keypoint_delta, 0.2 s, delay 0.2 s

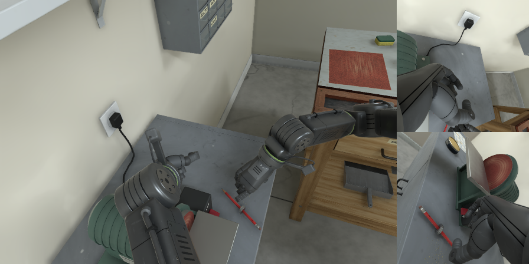R 83 624 367, -13 98 17, -78 0 -62, 28, tips 13 11 91, 13 68 91, 6 37 63, -8 34 55, -18 33 50. L -54 441 353, 65 37 66, 71 -61 -36, 13, tips 14 -22 90, 14 -58 92, 5 -36 62, -9 -34 56, -18 -33 50. Camera 719, -6 72 69, 100 8 0

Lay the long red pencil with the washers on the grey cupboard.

done
